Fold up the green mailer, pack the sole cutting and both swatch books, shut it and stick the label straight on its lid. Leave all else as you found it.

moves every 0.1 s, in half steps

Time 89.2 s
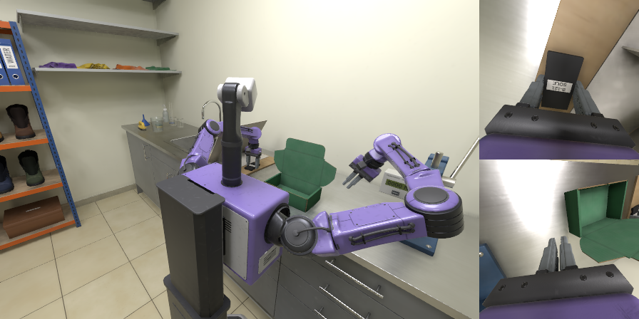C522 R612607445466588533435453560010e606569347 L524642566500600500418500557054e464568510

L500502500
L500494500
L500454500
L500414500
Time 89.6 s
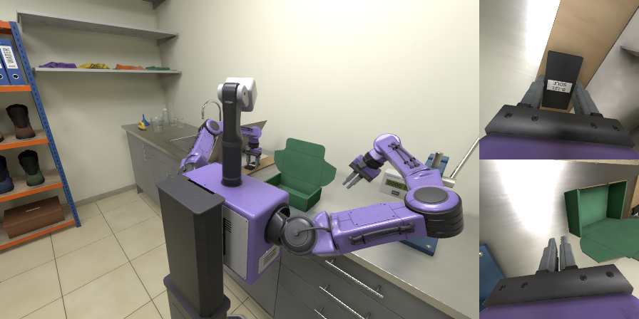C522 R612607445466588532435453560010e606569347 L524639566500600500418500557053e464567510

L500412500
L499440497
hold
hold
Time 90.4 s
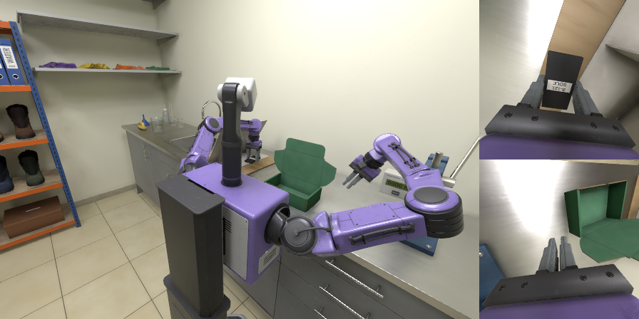C522 R612607445466588533435453560010e606569347 L524629566500600500418500557053e464564508

hold
hold
L500498500
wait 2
L502486451502518501500
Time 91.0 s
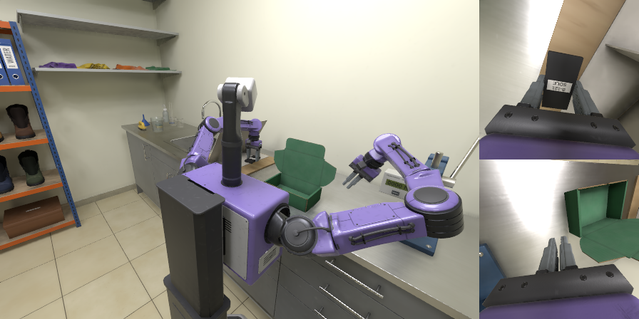C522 R612607445466588533435453560010e606569347 L524629566500600500418500557053e464564508

L504474404502536501500e445458481
L508468360504554502500e427448473
L513472340504564500500
L519478334505572498500
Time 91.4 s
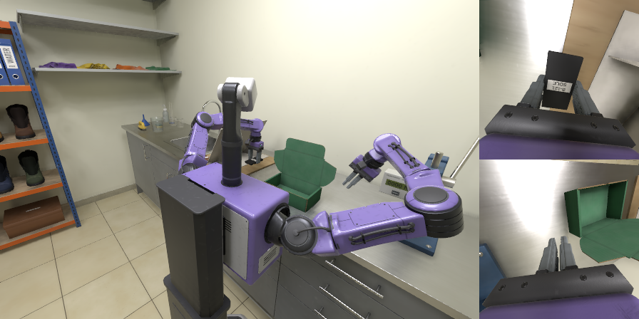C522 R612607445466588532435453560010e606569347 L525626552499600501430499572053e455557504

L528482334506580496500
L540480337507588494500e467480481
L550478339505594493500e488488488
L564476342504598495500e511492494
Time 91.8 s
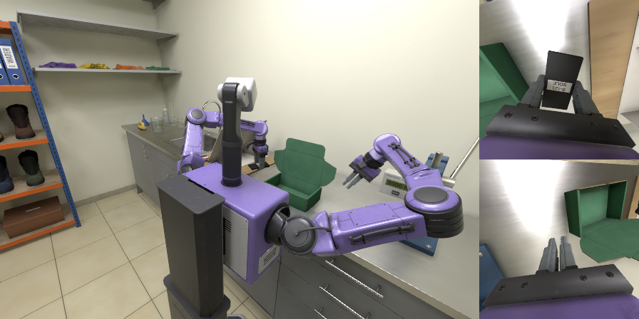C522 R612607445466588532435453560010e606569347 L531622523504600505473496596053e448552501

L575478347503598497500
L588482353500598500500
L598488359498596504500
L605498369497590507500e615506486
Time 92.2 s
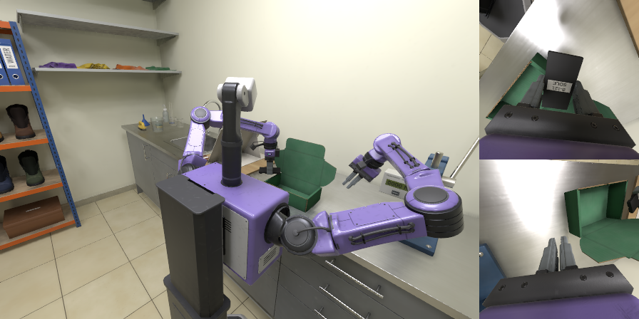C522 R612607445466588533435453560010e606569347 L544619501507600504525494597053e457551499

L608512381498582510500e629516484
L600540404498570510500
L587570429496556509500
L566608459497538507500
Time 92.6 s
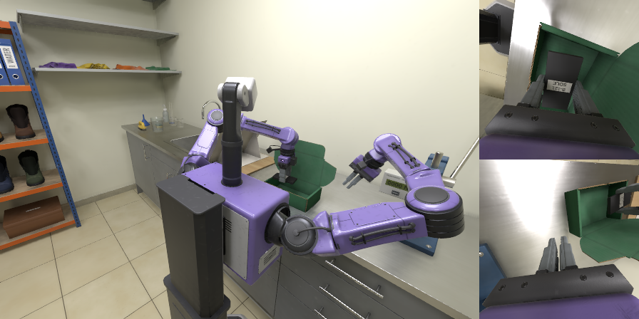C522 R612607445466588533435453560010e606569347 L560624485502600501561498579053e477554497

L547628483498522504500e575564508
L528616497
L513586501
L504550500498502499500
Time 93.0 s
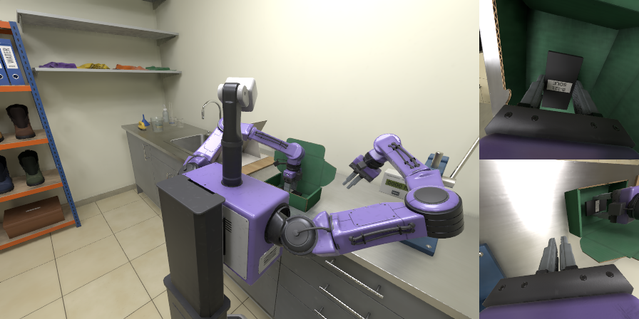C522 R612607445466588533435453560010e606569347 L566641483500600501568500573053e487562498

L501524498498502499517
hold
hold
hold
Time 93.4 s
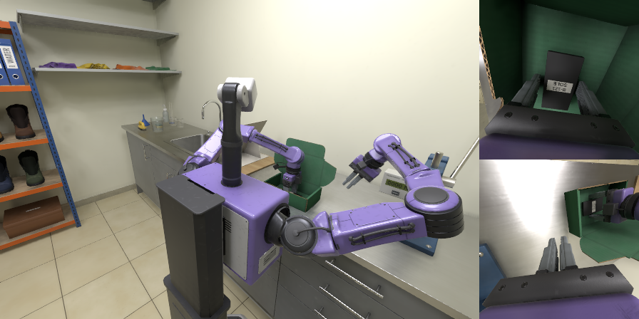C522 R612607445466588533435453560010e606569347 L566644483500600500569500572070e487564499

hold
hold
L493448497500498500500
L486396496501496498500
L474354504501490498500e446438483
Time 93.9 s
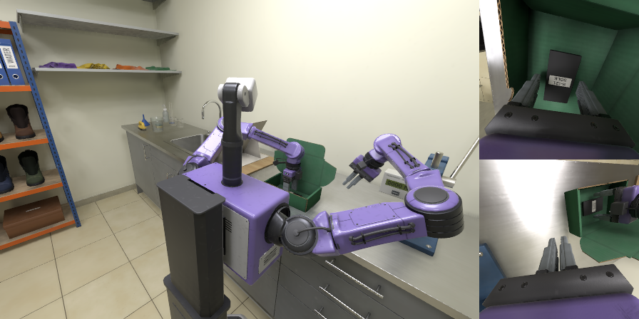C522 R612607445466588532435453560010e606569347 L565636483501600500568499573070e485561498

L464344517500482496500e434440487
L452348540498474495500e420448494
L444358563499466493500e411454499
L438366584498460490500e406464501
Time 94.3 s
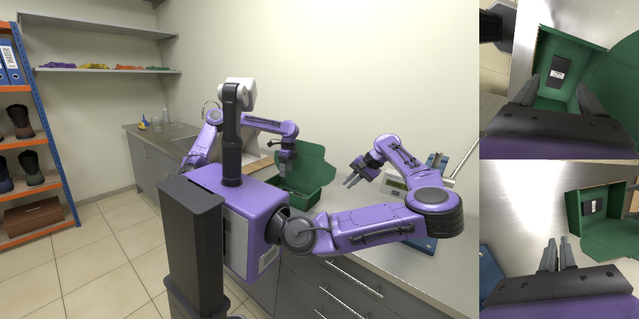C522 R612607445466588533435453560010e606569347 L558612489504600500557498582070e474552496

L432372597498456490500e406472501
L429378604496454489500
L425382607497450488500
L423388613495446487500
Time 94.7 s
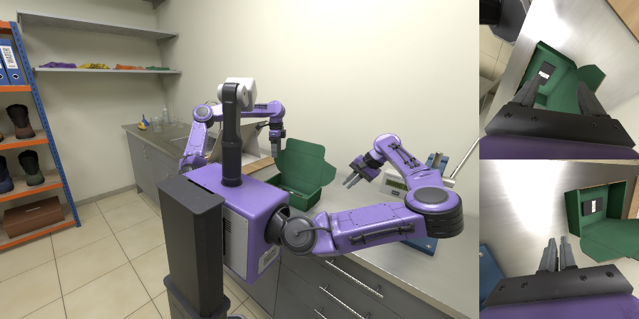C522 R612607445466588533435453560010e606569347 L547593505511599500534496594070e459548496

L420392616495444487500
L416396618495440487500e440494494
L413400619497436488503e449496493
L408408622497430488500
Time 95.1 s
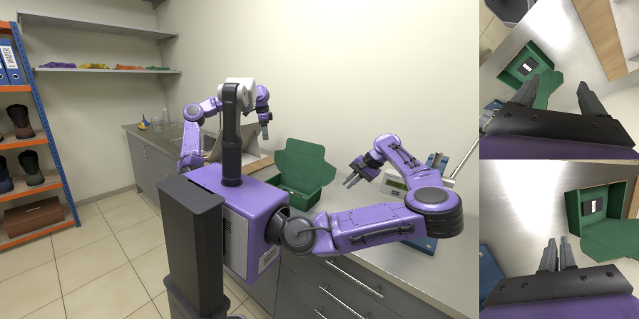C522 R612607445466588533435453560010e606569347 L534576523518598502502497600073e449546495

L404416622497426488500
L398424626495422487500
L393434626495416487500
L386448627496412489500e477500497
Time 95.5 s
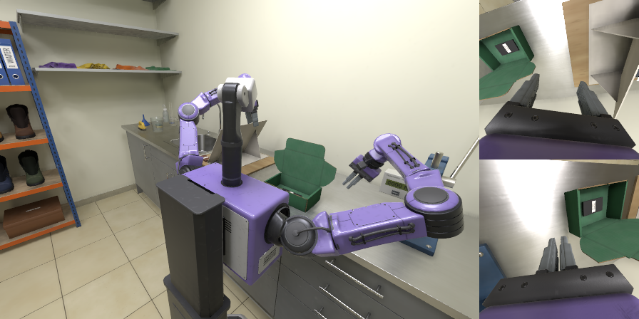C522 R612607445466588533435453560010e606569347 L520566539523597507466501594073e443546493

L380462627495406491503e480504500
L374480626495402491500
L370498625494400493500
L366518619495400496500
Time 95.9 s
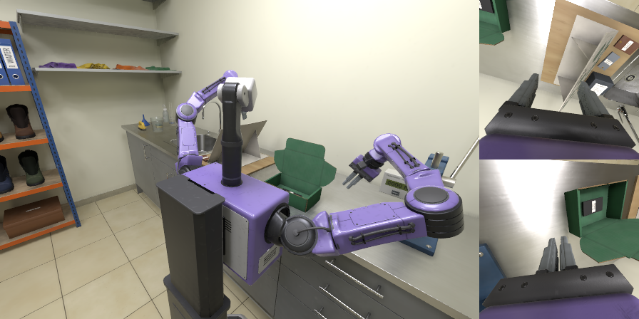C522 R612607445466588533435453560010e606569347 L501561559522596515425507565076e440546493

L366536614494400498500
L365556605496402500500e479522517
L368576598495404502503e478528521
L372594589494410504500e474530524
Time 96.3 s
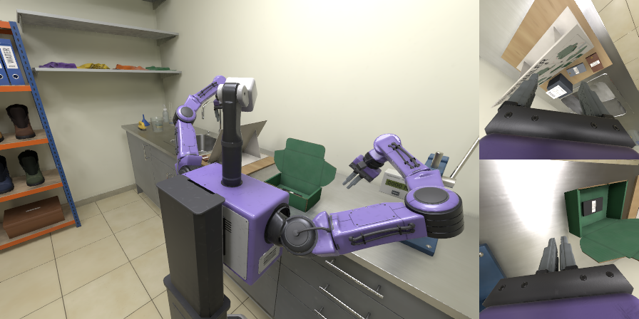C522 R612607445466588533435453560010e606569347 L477570577512597522401509512079e437549495

L378608580493414506500e478532525
L386620573493422506500
L392630564494428508500
L401638557494434508500
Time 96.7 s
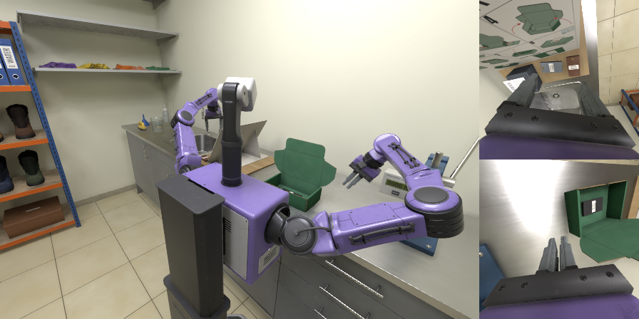C522 R612607445466588533435453560010e606569347 L459589588500598520405506470079e434554499

L408644552494440508500
L419652546495446507500e492550534
L431648540495454507500e495554533
L454610526498468506500
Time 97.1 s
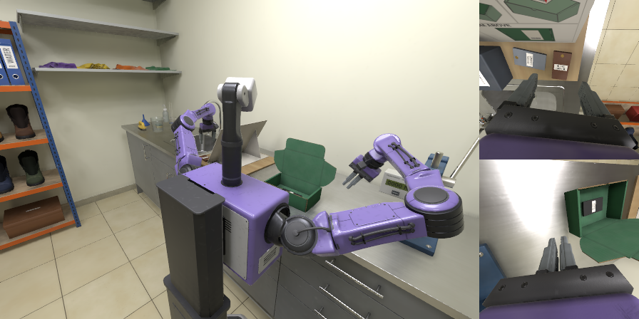C522 R612607445466588533435453560010e606569347 L447612595491599515417501444079e433562505

L475562513
hold
hold
hold
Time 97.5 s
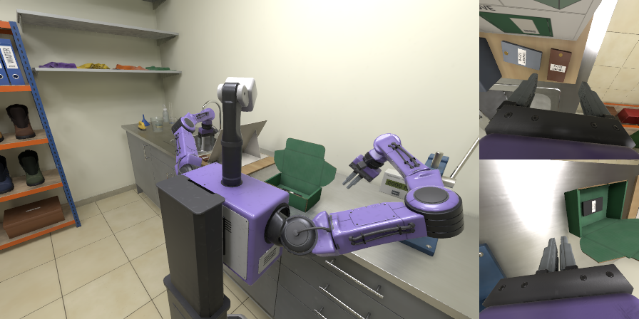C522 R612607445466588533435453560010e606569347 L445617596489598514420500440079e432564506

hold
L499502502
hold
L496522505500500500493
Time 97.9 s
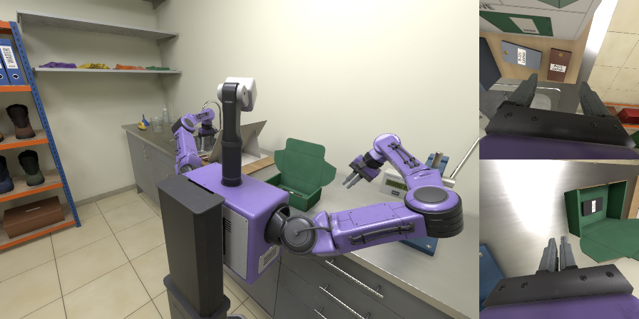C522 R612607445466588533435453560010e606569347 L445617596489598514420500440078e432565506

L491558511498500499500
L483598519
L482622523
L483616519
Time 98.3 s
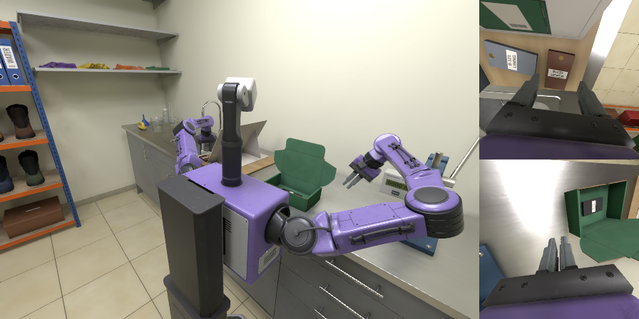C522 R612607445466588533435453560010e606569347 L442632599489599513420500439072e433569509

L489592515
L492558508
L498530504
L500512500501502498477
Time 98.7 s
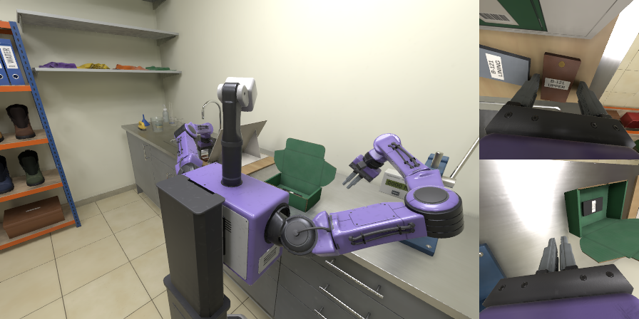C522 R612607445466588533435453560010e606569347 L441641600489599513420500440071e433574511

hold
hold
L498500499500500500500
L502474496e493494495
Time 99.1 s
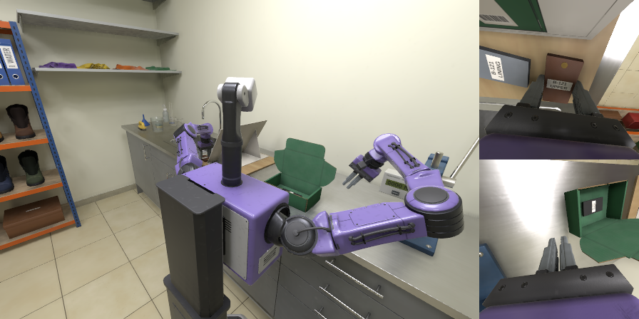C522 R612607445466588533435453560010e606569347 L441641600490599514420500440054e433574511

L507428490
L510408487
L507424488
hold
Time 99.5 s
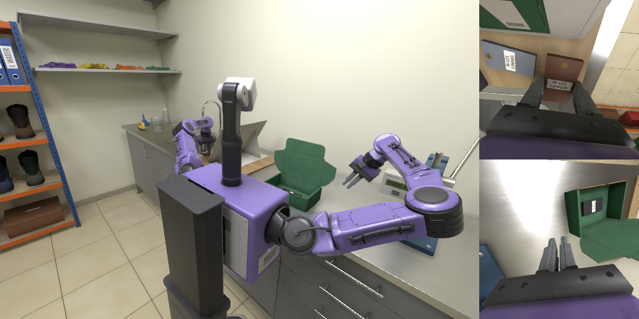C522 R612607445466588533435453560010e606569347 L442630598490599514420500440054e432570509

hold
hold
hold
hold
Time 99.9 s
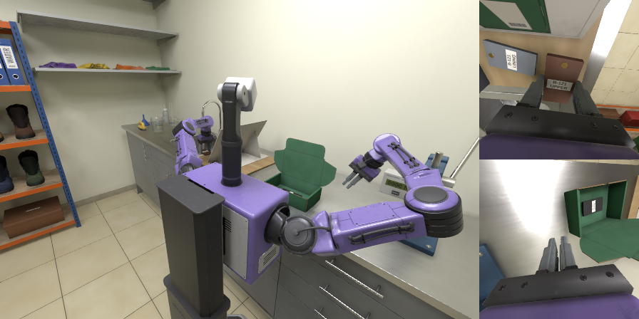C522 R612607445466588532435453560010e606569347 L442629599490599513420500440054e432569509

L509446493503510499500
L519396486504522500500
L530352480507534499500e495450472
L537338475506542501500e499454471
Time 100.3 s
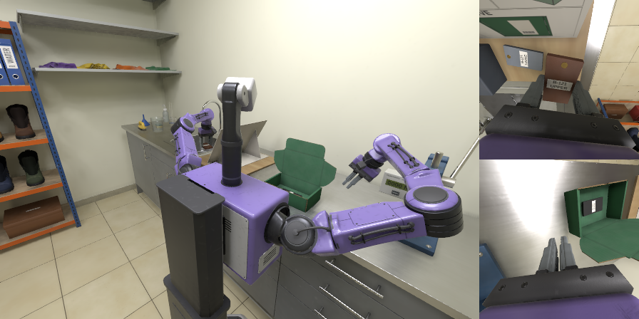C522 R612607445466588532435453560010e606569347 L445614597492598517413502450054e431565506

L548336470507548499500
L554340467507554499500
L565348461505560498500
L575354452504566500500
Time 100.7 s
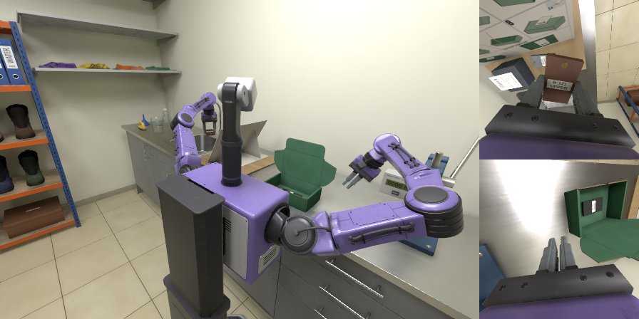C522 R612607445466588532435453560010e606569347 L454589592499597522403504478054e433558502

L587364440503572499500
L596376428502578501500
L606394417500582500500e524470480
L612412407497586501500
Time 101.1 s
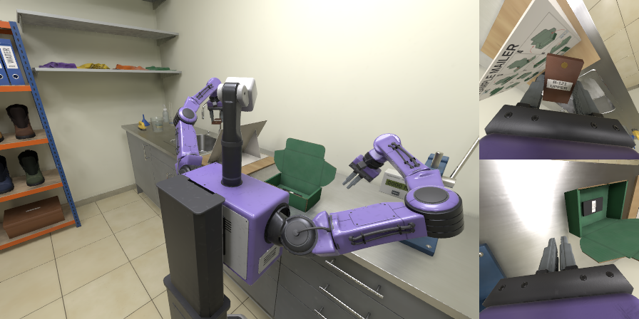C522 R612607445466588533435453560010e606569347 L470570581508597522402504520054e437551498

L619432397495588502500
L622450389494590504500
L625470382494590504500
L625486377494588504500e506486487
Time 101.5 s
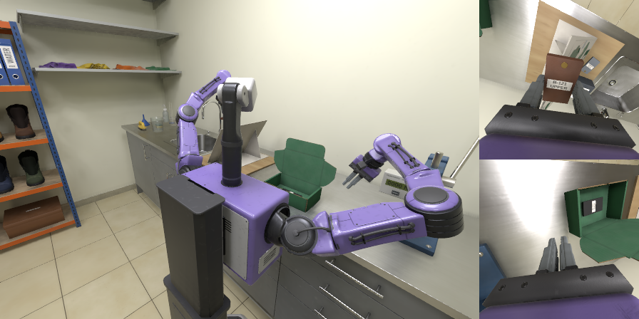C522 R612607445466588533435453560010e606569347 L489562564515598514423503563054e440547494

L622506374492586503500
L618520372492582503500
L616536374492578503500
L612544372495574502500e508500501
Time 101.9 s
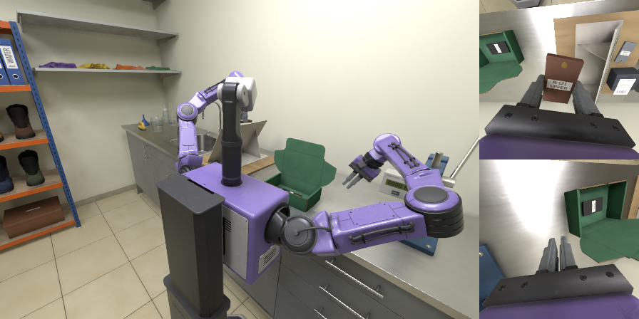C522 R612607445466588533435453560010e606569347 L508564545517599503458504590054e441546493

L610554371495570502500e512506507
L606562371497568503500e517508512
L602570374497566501500
L599576377497564501500
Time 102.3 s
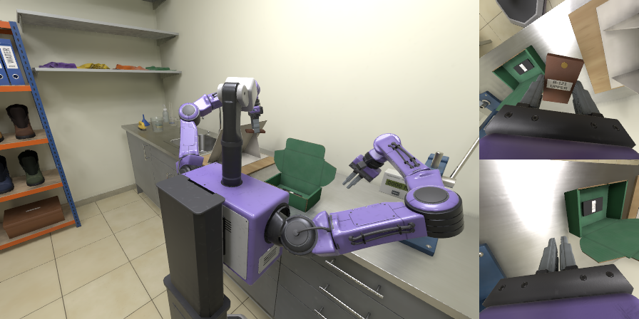C522 R612607445466588533435453560010e606569347 L525574525515599496494505600054e444546494

L596582378498560499500
L595588380498558499500e546512515
L593592381501556498500e553516519
L591598385501554498500
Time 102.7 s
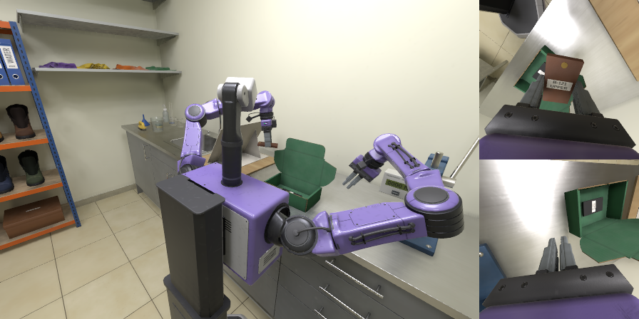C522 R612607445466588533435453560010e606569347 L540587507513599492525504597054e451547496

L588602388502552496500
L585608393500550496500
L587614400501548494500
L586620413501546494500e585536515
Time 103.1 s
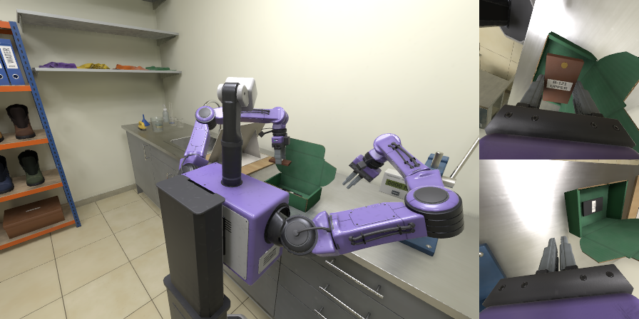C522 R612607445466588533435453560010e606569347 L554604490512599490551503586054e462550498

L580630430503542493500e586548518
L573640453503538493500
L560652478501528494500
L545654496500518496500
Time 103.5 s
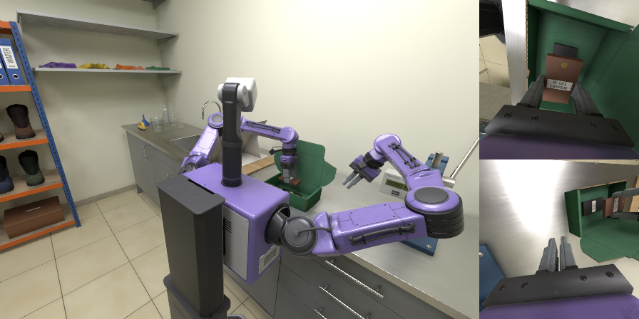C522 R612607445466588533435453560010e606569347 L565625483512599489567501574054e475558501

L527630503
L514594504
L503552503
L499524502501500498515
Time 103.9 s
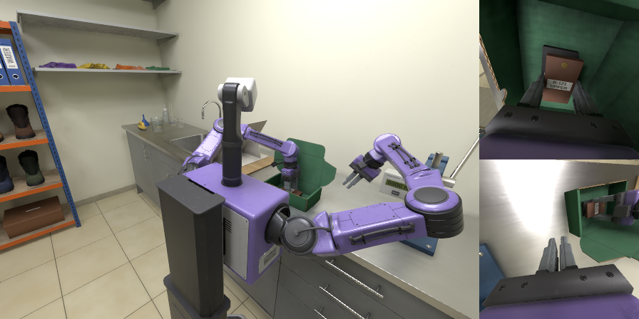C522 R612607445466588533435453560010e606569347 L568640484513598488569500573059e480564503

hold
L500504500500500500500
hold
hold
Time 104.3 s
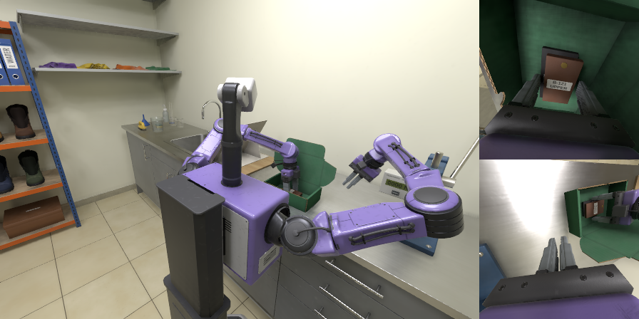C522 R612607445466588533435453560010e606569347 L568640484513598488569500573069e481565503

hold
L490452498498498499500e480486502
L477406499497496497500e456470501
L457372508495492491500e423460506
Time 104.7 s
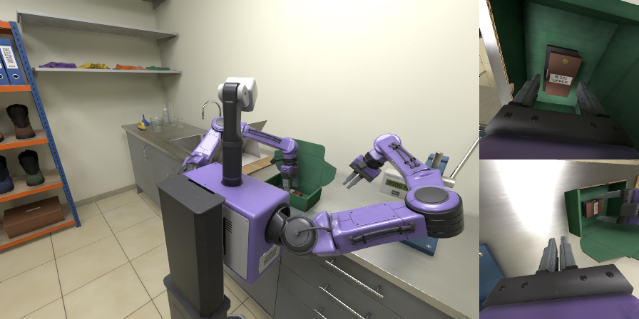C522 R612607445466588533435453560010e606569347 L566632484514598488568500573069e478563503

L440372524490488487500
L421384547486484481500
L409396570482482477500
L404404587482480475500
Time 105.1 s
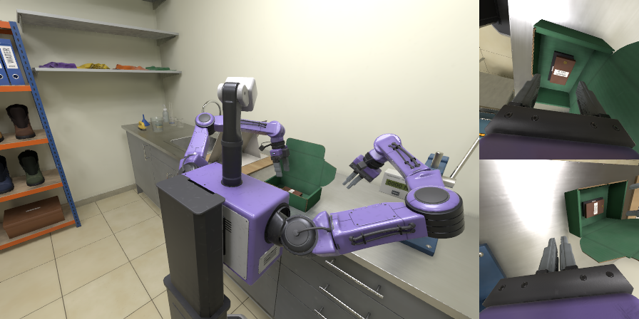C522 R612607445466588533435453560010e606569347 L554614491525595483561498579069e460559506

L404408596482480475500e352540521
L406408601485480474500
L409408605487480475500
L410408607489480476500
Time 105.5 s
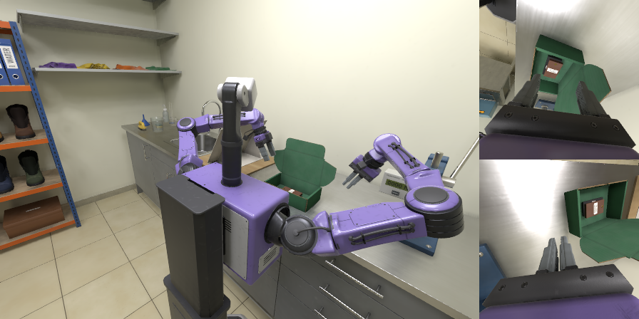C522 R612607445466588533435453560010e606569347 L539599506541589479552496585069e437565508

L413408611490478478500
L414408613493478480500
L415408616495476481500
L416408618497474481500
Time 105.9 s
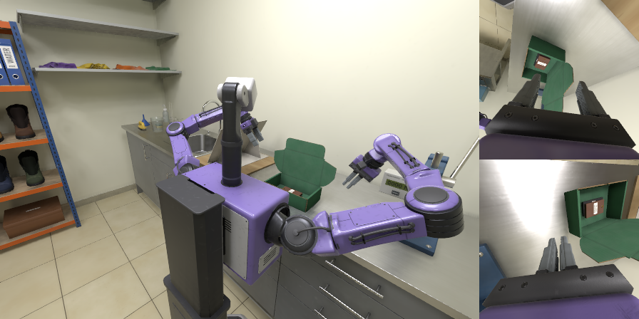C522 R612607445466588533435453560010e606569347 L526585524554582482541494591069e425571506

L415410620498474484500
L416412625502472486500e483508495
L412418628503470488500
L411428631504468491500
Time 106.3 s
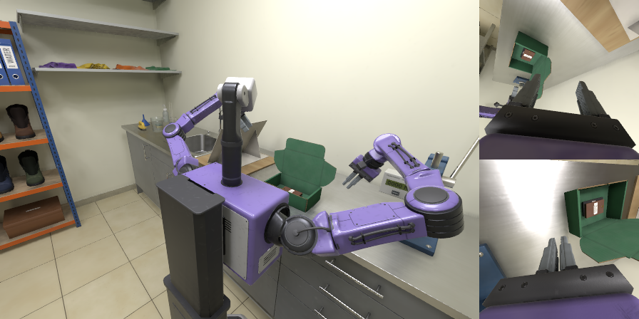C522 R612607445466588533435453560010e606569347 L512571543562578491526491596069e421572505

L407440634505464493503
L402456636506462496500
L397472637506458501500
L392498634505456504500
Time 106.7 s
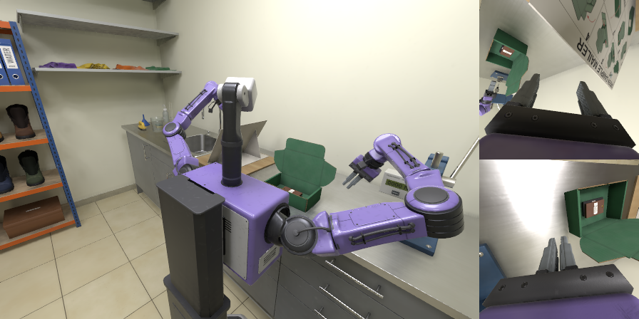C522 R612607445466588533435453560010e606569347 L497564563565576505506488599072e421570504

L390522629502456505500
L389552622501456507500
L388572613499456508500
L391594601496458509500e481540509
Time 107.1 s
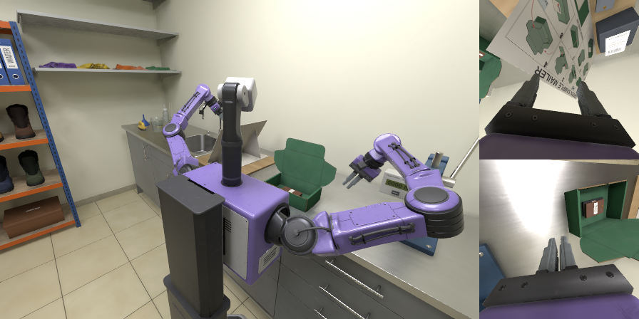C522 R612607445466588533435453560010e606569347 L480571582559578519484488598072e421571505

L393608591492460509500e481546509
L399620583490462509500
L403626573488464508500
L411634566489466506500
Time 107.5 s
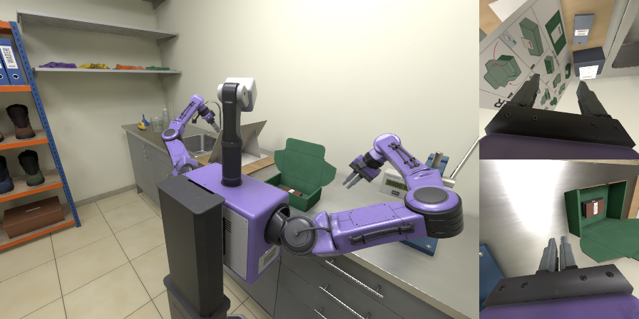C522 R612607445466588533435453560010e606569347 L464590595551582526465493593072e418578506

L416638559487468505500
L425642557486470503500
L435638550487472501500
L456602537491480500500
